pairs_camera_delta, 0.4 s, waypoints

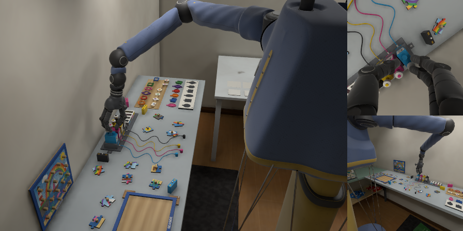R -311 57 1628, -17 89 42, -73 17 -66, 23, tips 0 -24 177, 15 22 178, -15 22 177. Base. Camera 1842, 1 -85 -53

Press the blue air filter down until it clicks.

position x=+4 y=+15 z=+11 rotation rx=+0.0 ry=+0.3 rz=-0.4 grip=+1 thumb thumb_x=+0 thumb_y=+0 thumb_z=+0 index index_x=+0 index_y=+1 index_z=+1 middle middle_x=+0 middle_y=+1 middle_z=+2 | base forward=+0 left=+0 turn_left=+0.0
